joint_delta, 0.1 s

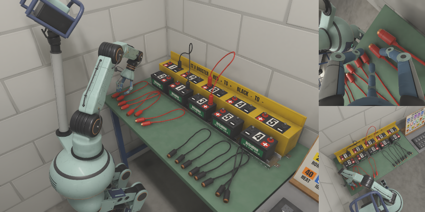R joints -33 33 80 9 92 23, 313 289 64, -62 -10 -78, 77 13 -63, 43, tips 0 -30 146, 25 14 146, -25 15 147. Torso joints 126. Base. Camera -265 -962 949, 46 65 -61, 79 -61 -5

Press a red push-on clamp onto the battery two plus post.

R500522506504487496501t500500500i500500500m500500500 B500500500
